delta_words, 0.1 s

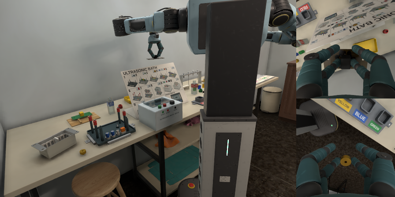R 547 242 1150, 0 100 0, 38 0 92, 40, tips 18 -28 131, 19 28 131, -19 19 133, -19 -19 133. L 44 124 1270, 4 99 -16, -98 0 -22, 23, tips 18 20 131, 19 -20 131, -19 -17 134, -19 17 133. Base. Camera 453, -2 32 95, 100 7 0

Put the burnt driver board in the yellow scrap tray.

R right 0 tipaway 0 close 1i500500500m500494499r500505499 L left 71 up 2 away 6 ccw 8t500500500i500499500m500509497r500491497 B500500500
